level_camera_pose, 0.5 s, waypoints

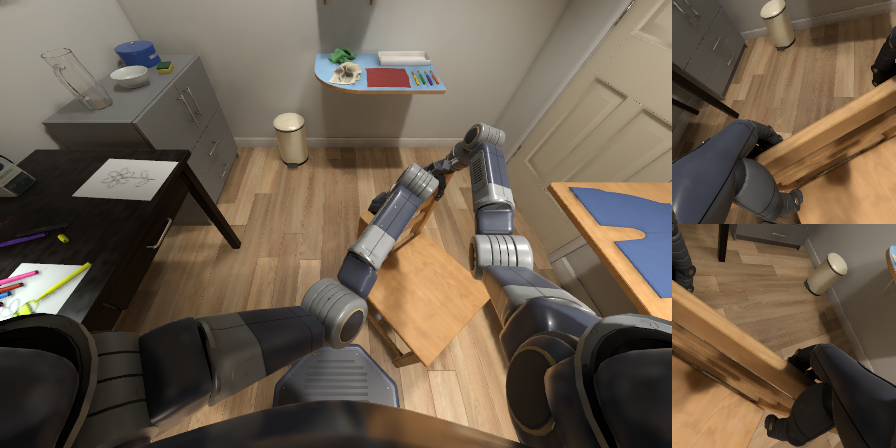R 317 562 525, 15 97 -21, -58 26 77, 57, tips 15 17 124, 21 91 125, 4 87 125, -13 83 122, -28 102 104. L 171 559 415, 29 95 -10, 58 -26 -77, 51, tips 15 -19 124, 21 -86 126, 4 -83 126, -12 -83 121, -27 -96 106. Base. Head 0 54. Camera 1350, 0 82 58, 100 0 0
R579640381515597479442526577057t500500500i500500500m500500500r500500500l500500500 L543640354529595490558474423051t500500500i500500500m500500500r500500500l500500500 B500500500 E500500

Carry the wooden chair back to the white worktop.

R579640382515597479442526577046t500502500i500491500m500490500r500491500l501490505 L542640355529595490558474423040t500498500i500509500m500510500r500509500l500511503 E501500
